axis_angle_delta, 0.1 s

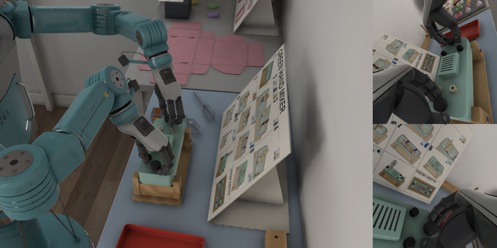R 535 -168 117, 0 1 -100, 81 -58 -1, 33, tips 15 22 124, 24 70 125, 7 70 125. L 566 7 118, -1 1 -100, -52 86 1, 32, tips 15 -23 124, 23 -70 126, 6 -70 125. Base. Camera 603 -784 768, 1 76 -65, 100 -2 -1

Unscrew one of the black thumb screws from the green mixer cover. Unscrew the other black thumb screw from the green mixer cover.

right position: 0.1 0.0 0.0; rotation: -0.01 0.00 -1.00 20.3; gripper: 3.2; thumb: 0.0 0.1 0.0; index: 0.0 0.0 0.0; middle: 0.0 -0.1 0.0
left position: 0.0 -0.1 0.0; rotation: -0.02 -0.01 -1.00 25.8; gripper: 3.2; thumb: 0.0 0.0 0.0; index: 0.0 0.0 0.0; middle: 0.0 0.0 0.1
base: 0.0 0.0 0.0
